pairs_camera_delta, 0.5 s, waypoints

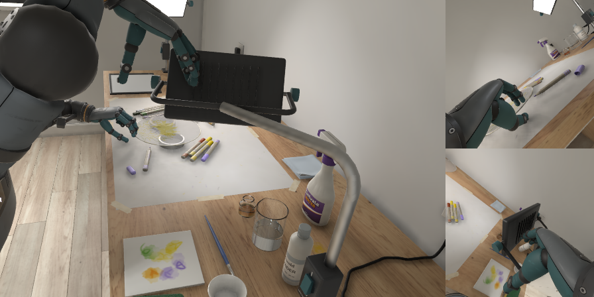R -115 -127 591, -8 87 48, 95 -8 30, 96, tips 15 -12 123, 21 106 124, 4 106 125, -13 107 122, -28 104 102. L -310 -43 1112, 61 70 36, -79 52 32, 22, tips 15 -28 125, 24 -65 125, 7 -65 125, -10 -40 65, -21 -39 59. Camera 1292, 8 -87 -48

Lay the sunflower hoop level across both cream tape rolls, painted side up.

R: position x=+0 y=+0 z=+0 rotation rx=+0.1 ry=+0.0 rz=+0.0 | L: position x=-20 y=-42 z=-44 rotation rx=+0.0 ry=-1.9 rz=+3.7 thumb thumb_x=+0 thumb_y=+0 thumb_z=+0 index index_x=+0 index_y=+0 index_z=+0 middle middle_x=+0 middle_y=+1 middle_z=+0 ring ring_x=+0 ring_y=+0 ring_z=+1 little little_x=+0 little_y=+0 little_z=+0
